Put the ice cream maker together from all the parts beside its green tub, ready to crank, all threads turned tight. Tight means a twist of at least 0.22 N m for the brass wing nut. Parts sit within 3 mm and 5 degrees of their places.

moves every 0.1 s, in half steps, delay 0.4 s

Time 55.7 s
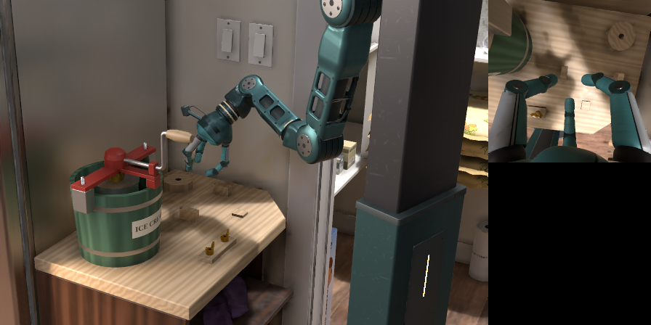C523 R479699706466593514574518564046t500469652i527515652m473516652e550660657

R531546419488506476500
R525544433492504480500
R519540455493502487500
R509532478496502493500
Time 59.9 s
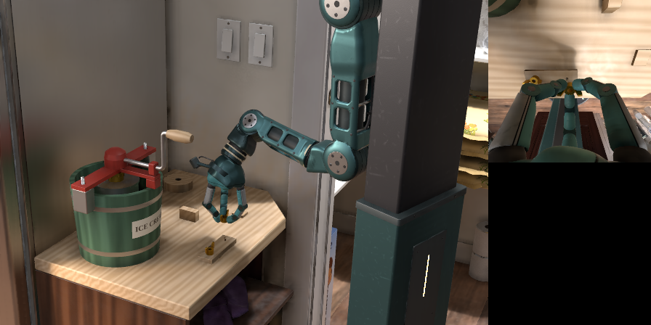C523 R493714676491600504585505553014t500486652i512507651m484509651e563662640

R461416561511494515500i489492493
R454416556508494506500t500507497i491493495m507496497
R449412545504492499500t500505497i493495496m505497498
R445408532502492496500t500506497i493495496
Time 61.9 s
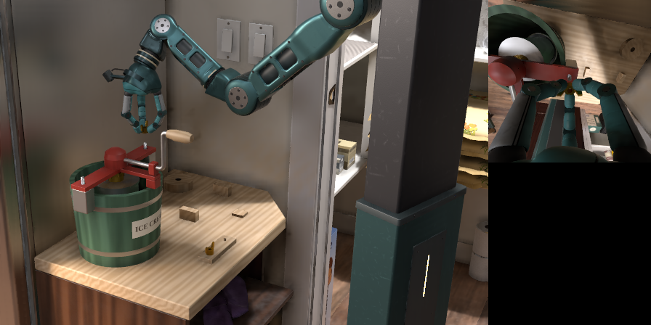C523 R444666695500600499575501566014t500486652i512507651m484509651e508637676

Ri494494496m505497498
Ri494494496
Ri494494496
Ri494494497
Ri493493496m506496497
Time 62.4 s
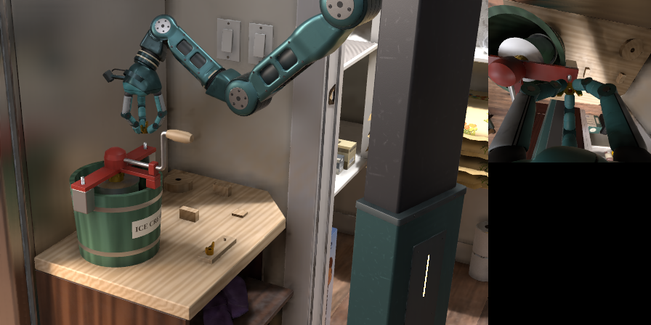C523 R444666695499600499575501566014t500486651i512507651m484509650e508637676

R503506497t500506498i493493496
R504514496i493493495m507496497
R503522497t500507497i493493495
R501524499i492492495m507495497
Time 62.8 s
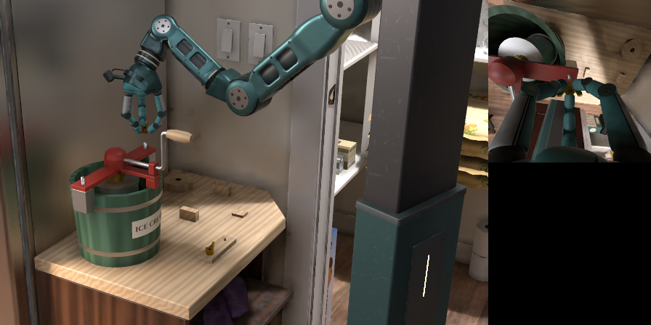C523 R444666695499600499575501566014t500486651i512507651m484509651e508637676

R500520500i493492496
R500516500i493492496
R500514500i492492495
R500512500i492492495
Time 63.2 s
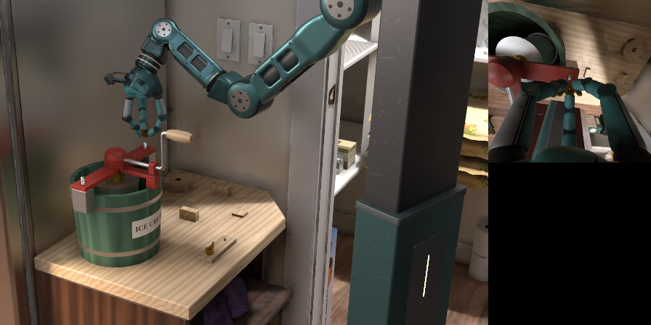C523 R444669694499600499575501566014t500486652i512507651m484509651e509639675

R500512500i492492495
R503514500t500507496i492492494m507495496
R503512500t500508496i491491494m508495496
R501510499i490490493m509494495
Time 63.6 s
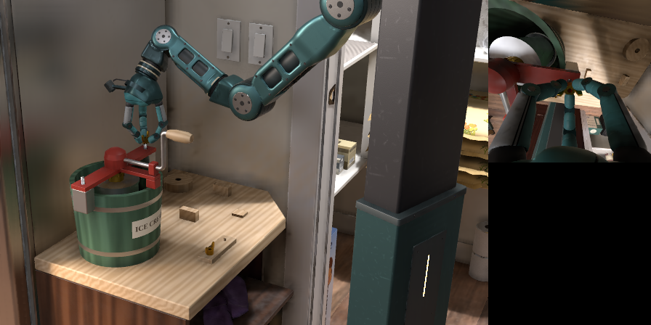C523 R444673694499600499575501566014t500486652i512507652m484509651e510640674

R501506499t501509496i490490494
Ri490490494m508494496
Ri490490494m508494496
Ri490490493
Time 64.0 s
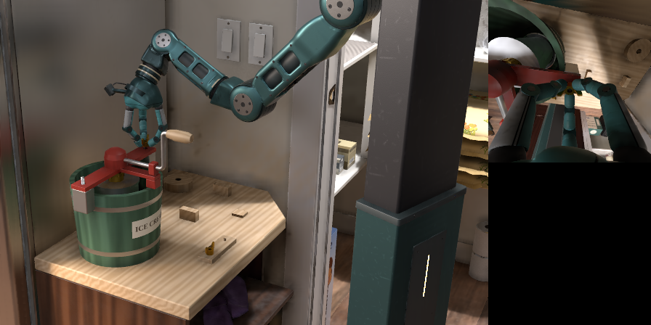C523 R444675694499600499575501566014t500486651i512507651m484509650e511640674

Ri490490493
Ri490490493
Ri490490494m508495496
Rt500505498i495495497m504497498
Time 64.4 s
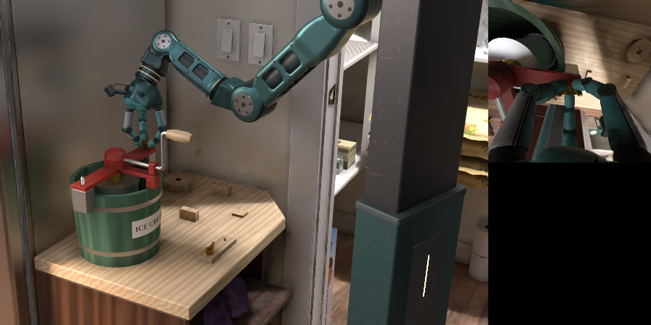C523 R444676694499600499575501566014t500486651i512507651m485509650e511640674

R503502500t500501500i499500500m501500500
R503500500t500499500i501500500m499500500
Rt500498500i501501500m499501500
R503498500t500498500i502501500m498501500
R503494500501500499500t500497500m497502500
R504490502t500489500i510506500m491505501
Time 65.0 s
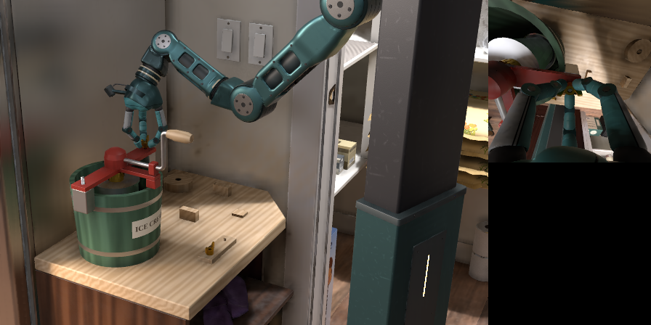C523 R444676694499600499575501566015t500485652i513507652m484509651e511641674

R504488504t500483500i515508500m488507502
R504492504t500488500i515509499m491505501
R501496501t500495500i507504500m496502501
Ri501500500m500500501
Ri498499501m501499500
